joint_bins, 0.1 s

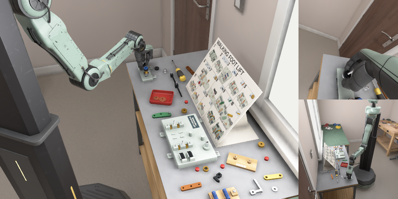R joints 12 16 80 9 -59 -15, 688 -77 40, 3 0 -100, 100 2 3, 34, tips 19 29 149, 31 82 150, 8 82 150, -13 50 72. Torso joints 735. Base. Camera -578 -664 965, 70 31 -65, 37 -93 -5

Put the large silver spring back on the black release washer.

128 128 128 128 128 128 95 128 128 128 128 128 128 128 127 128 128 128 130 128 128 128 128
